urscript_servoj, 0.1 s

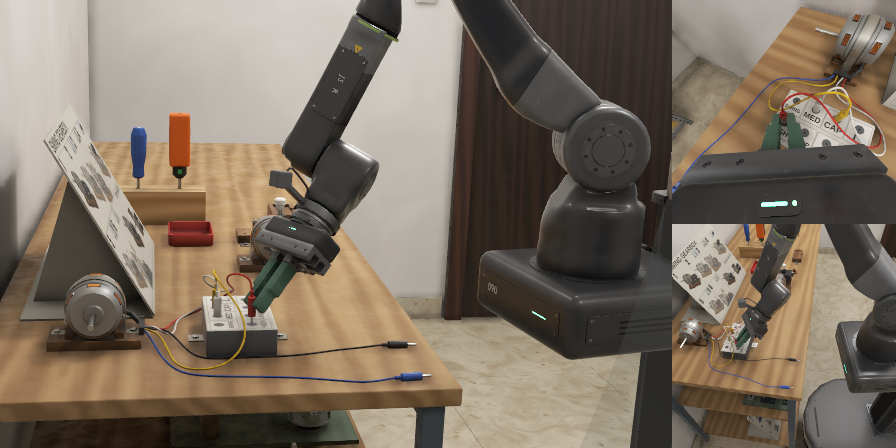R joints 24 50 104 105 32 -143, 535 -69 71, 65 26 -71, 37 -93 0, 9. Torso joints 508. Camera 895 1153 484, -35 -91 -23, -94 35 4
servoj([0.4172, 0.8702, 1.8211, 1.8276, 0.5500, -2.5000])
rq_move(234)
set_torso([0.508])

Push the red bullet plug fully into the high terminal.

servoj([0.4202, 0.8952, 1.8167, 1.8509, 0.5567, -2.5309])
rq_move(255)
